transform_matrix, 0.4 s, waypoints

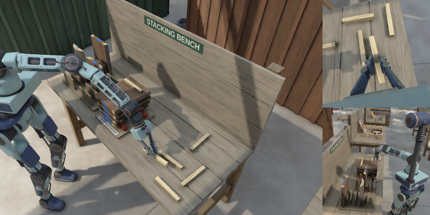R 806 -102 47, 44 -25 -87, -51 -86 -1, 19. Base. Camera 959 -888 1144, -11 72 -69, 99 15 1
matrix: 0.743 -0.507 0.436 0.806 -0.444 -0.862 -0.246 -0.102 0.501 -0.011 -0.865 0.047; gripper: 0.019
base: 0.000 0.000 0.000

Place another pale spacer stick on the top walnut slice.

matrix: 0.864 -0.056 0.500 0.801 -0.050 -0.998 -0.025 -0.049 0.500 -0.003 -0.866 0.110; gripper: 0.000
